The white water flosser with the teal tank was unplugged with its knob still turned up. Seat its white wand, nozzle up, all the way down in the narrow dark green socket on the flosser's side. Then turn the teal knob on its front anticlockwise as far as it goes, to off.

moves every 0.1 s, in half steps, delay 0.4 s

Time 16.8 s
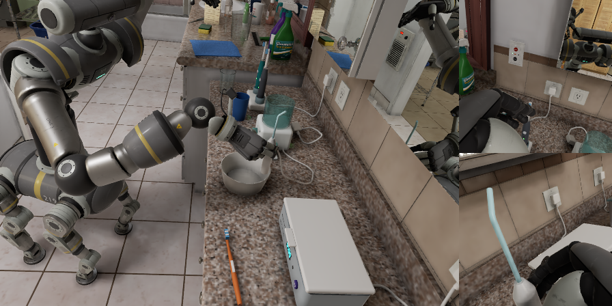C537 R544612412570554546555500416017t513524604i519553605m505553605r491535547l482535543e434624383 L490555526545566440421498438081t513510603i518411604m503411605r489410602l476412586e430556608

R519504589500532498500e555490592
R515506590500532498500e552488597
R508512591500532500500e545486602
R505516588500532502500e538488602
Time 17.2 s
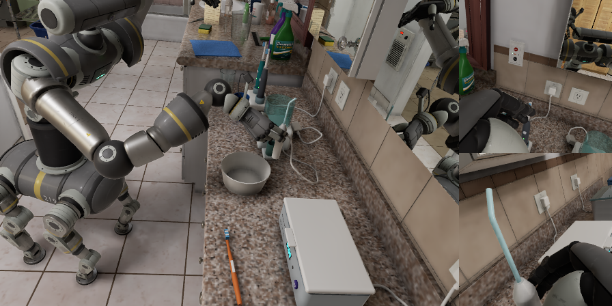C537 R552612428580553528533500406017t513524604i519553605m505553605r491535547l482535543e449623399 L490555527545566440421498438081t513510603i518411604m503411605r489410602l476412586e430556608

R499520578498526500500e526486585
R497528563500516500500t502529488r500501500e517484558
R497526536500508500500e508486527
R498524518e502496509
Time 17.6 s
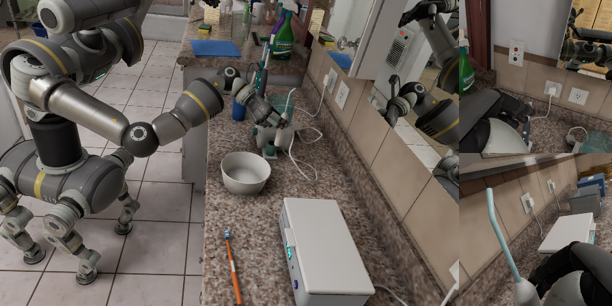C537 R555613447584553509510501401017t513524604i519553605m505553605r491535547l482535543e460621420 L490555527545566440421498438081t513510603i518411604m503411605r489410602l476412586e430556608

R500518506e500502500
hold
hold
hold
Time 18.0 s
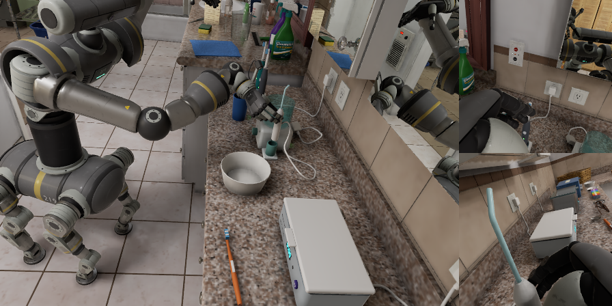C537 R555618460585553497496500400017t513524604i519553605m505553605r492536547l482535543e464618433 L490555527545566440421498439081t513510603i518411604m503411605r489410602l476412586e430556608

R500500500
R500504502
R499508504e500494498
R499510504e501492496
